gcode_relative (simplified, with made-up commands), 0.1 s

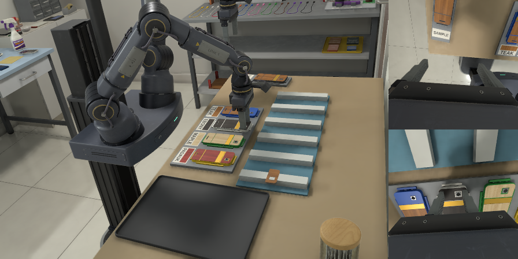R 487 10 33, 0 0 -100, 1 -100 0, 39. L 332 383 227, 0 0 -100, 1 -100 0, 110. Base. Camera 866 -1118 712, -40 77 -50, 91 38 -14

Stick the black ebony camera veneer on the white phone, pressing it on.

T1 G91 G1 X2.9 Y-4.9 Z9.5 A0.0 B0.0 C0.0 S39.0
